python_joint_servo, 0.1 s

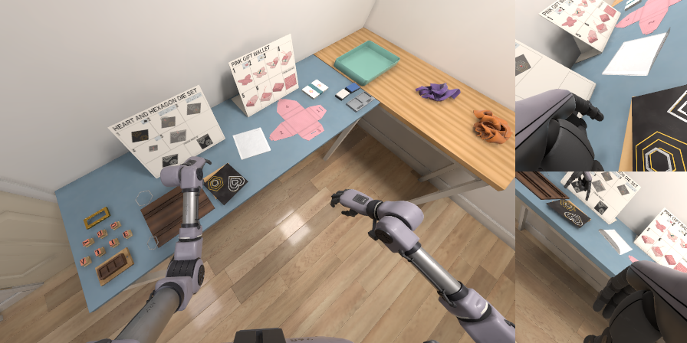R joints -29 56 129 53 -50 -11, 350 -341 137, 0 0 -100, 77 64 0, 30, tips 15 24 125, 22 69 125, 5 70 125, -13 70 122, -33 70 109. L joints 15 -1 90 8 -68 -16, 563 235 80, 0 0 -100, -97 26 0, 68, tips 15 9 124, 26 -103 125, 5 -44 74, -11 -40 66, -27 -38 60. Torso joints 621. Base. Head -3 66. Camera 220 -3 831, 41 -2 -91, -5 -100 0
right.servo_j([-0.498, 0.974, 2.252, 0.933, -0.874, -0.195])
right.gripper.move(0.030)
right.move_thumb(0.015, 0.024, 0.125)
right.move_index(0.022, 0.069, 0.125)
right.move_middle(0.005, 0.070, 0.125)
right.move_ring(-0.013, 0.070, 0.122)
right.move_little(-0.033, 0.070, 0.109)
left.servo_j([0.256, -0.024, 1.562, 0.139, -1.193, -0.272])
left.gripper.move(0.068)
left.move_thumb(0.015, 0.009, 0.124)
left.move_index(0.026, -0.103, 0.125)
left.move_middle(0.005, -0.044, 0.074)
left.move_ring(-0.011, -0.040, 0.066)
left.move_little(-0.027, -0.038, 0.060)
torso.move(0.621)
base.move(0.000, 0.000, 0.000)
head.move(-0.052, 1.150)

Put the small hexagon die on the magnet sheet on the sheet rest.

right.servo_j([-0.497, 0.973, 2.252, 0.933, -0.875, -0.195])
right.move_index(0.023, 0.070, 0.126)
right.move_little(-0.033, 0.071, 0.110)
left.servo_j([0.251, 0.020, 1.583, 0.325, -1.222, -0.472])
left.gripper.move(0.053)
left.move_thumb(0.015, -0.001, 0.124)
left.move_index(0.025, -0.091, 0.125)
head.move(-0.054, 1.150)
